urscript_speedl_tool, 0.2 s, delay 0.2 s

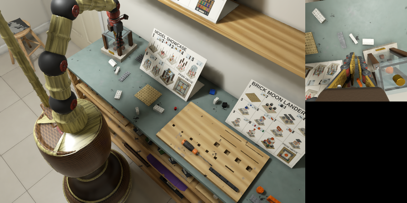R -229 1086 1243, 0 100 -1, -67 1 74, 8. Base. Camera 1298, -1 81 59, 100 1 0

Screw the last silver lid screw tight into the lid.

speedl(in_tool([-0.159, 0.258, -0.017, 0.03, 0.00, -0.40]), a=5)
rq_move(255)
set_base([0.000, 0.000, 0.00])
